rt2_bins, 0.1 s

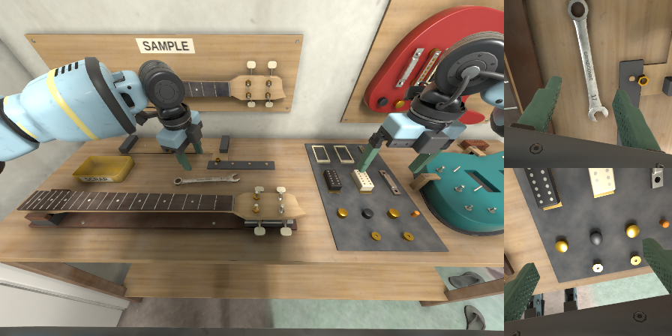R 479 -309 1016, 0 0 -100, -1 -100 0, 110. L 562 169 962, 8 -3 -100, 95 -30 8, 55. Base. Camera 197 0 1304, 69 0 -72, 1 -100 0

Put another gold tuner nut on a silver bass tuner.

0 128 128 128 128 128 128 2 138 141 128 125 128 157 122 128 128 128
